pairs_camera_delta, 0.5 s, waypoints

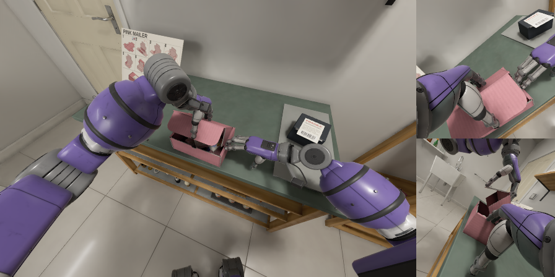R 118 67 530, -40 38 83, -78 -62 -10, 96, tips 15 -13 123, 21 107 123, 4 113 124, -13 107 122. L -23 -42 478, -4 68 74, -46 64 -61, 86, tips 15 0 126, 21 -99 126, 4 -102 126, -12 -97 122. Base. Head -9 52. Camera 1267, 0 -62 -78

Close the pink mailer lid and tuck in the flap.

R: position x=+1 y=+4 z=+4 rotation rx=-1.0 ry=+0.9 rz=-0.9 grip=-5 thumb thumb_x=+0 thumb_y=+1 thumb_z=+1 index index_x=+1 index_y=-3 index_z=+1 middle middle_x=+0 middle_y=-19 middle_z=+4 ring ring_x=+1 ring_y=+0 ring_z=+0 | L: position x=+7 y=+9 z=+35 rotation rx=+15.8 ry=+6.5 rz=-5.2 grip=-8 thumb thumb_x=+0 thumb_y=-5 thumb_z=+0 index index_x=+0 index_y=+4 index_z=+0 middle middle_x=+0 middle_y=+2 middle_z=+0 ring ring_x=-1 ring_y=+2 ring_z=+0 | base forward=+0 left=+0 turn_left=+0.0
